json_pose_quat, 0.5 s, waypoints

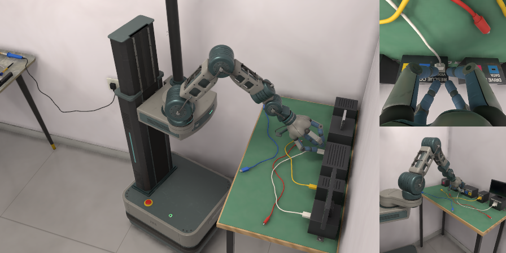R 683 136 78, 71 25 -66, 20 82 53, 28, tips 0 -26 157, 25 0 156, 0 21 156, -20 0 156. Camera 1088 -1202 1401, -47 58 -67, 81 59 -6
{"arm": {"position": [0.683, 0.136, 0.078], "rotation": [0.350, 0.199, 0.888, 0.221], "gripper": 0.028, "thumb": [0.000, -0.026, 0.157], "index": [0.025, 0.000, 0.156], "middle": [0.000, 0.021, 0.156], "ring": [-0.020, 0.000, 0.156]}}

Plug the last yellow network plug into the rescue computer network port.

{"arm": {"position": [0.639, 0.186, 0.098], "rotation": [0.278, -0.024, 0.914, 0.296], "gripper": 0.029, "thumb": [0.000, -0.025, 0.157], "index": [0.025, 0.000, 0.158], "middle": [0.000, 0.025, 0.158], "ring": [-0.025, 0.000, 0.158]}}
